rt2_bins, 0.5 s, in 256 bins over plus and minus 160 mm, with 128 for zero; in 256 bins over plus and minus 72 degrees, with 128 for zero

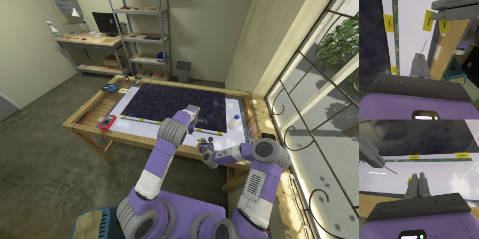R 533 -48 35, 85 20 -49, 23 -97 1, 6. L 558 55 71, 0 0 -100, -100 3 0, 1. Camera 46 18 808, 63 15 -76, 23 -97 0

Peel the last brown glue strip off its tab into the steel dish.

0 142 75 147 128 120 114 31 115 200 127 128 128 90 243
